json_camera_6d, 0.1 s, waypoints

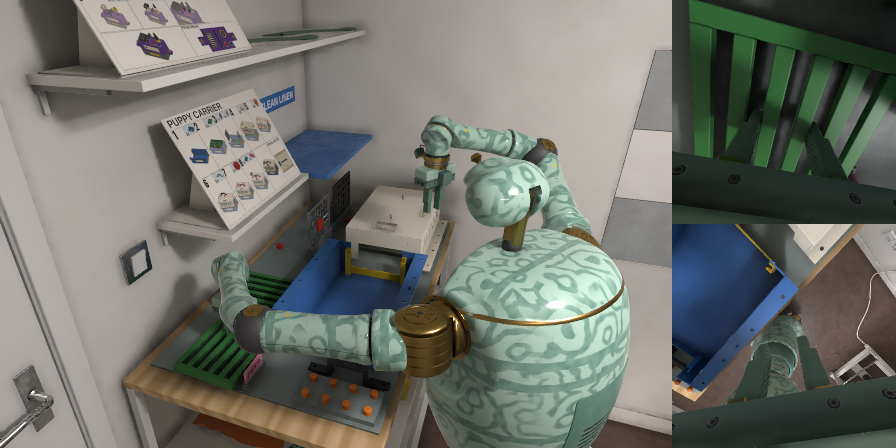R 269 -49 1275, 1 90 45, 81 -27 52, 30. L -261 298 1227, 1 90 45, 92 17 -35, 47. Base. Camera 1728, -1 -89 -45
{"right": {"position": [0.269, -0.049, 1.275], "rotation": [-0.588, -0.355, 0.727, 0.809, -0.269, 0.523], "gripper": 0.030}, "left": {"position": [-0.261, 0.298, 1.227], "rotation": [0.391, -0.413, 0.822, 0.920, 0.166, -0.354], "gripper": 0.047}, "base": [0.000, 0.000, 0.000]}

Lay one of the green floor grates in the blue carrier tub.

{"right": {"position": [0.270, -0.049, 1.274], "rotation": [-0.587, -0.355, 0.728, 0.809, -0.274, 0.519], "gripper": 0.030}, "left": {"position": [-0.261, 0.279, 1.205], "rotation": [0.391, -0.411, 0.823, 0.920, 0.167, -0.354], "gripper": 0.037}, "base": [0.000, 0.000, 0.000]}
